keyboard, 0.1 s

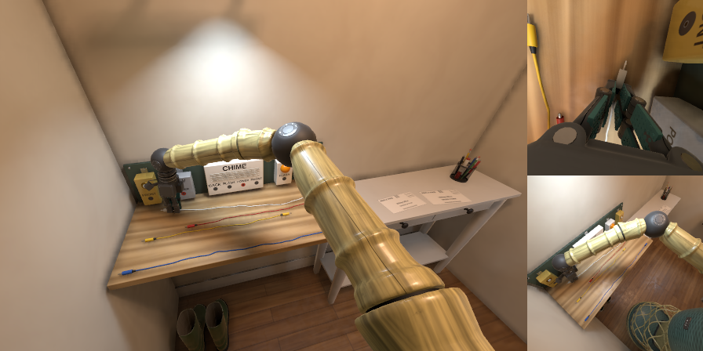R -375 604 642, -9 100 0, -4 0 100, 11. Camera 637, 0 57 82, 100 0 0

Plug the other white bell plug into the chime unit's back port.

> d8 r14 s10 e5 x11
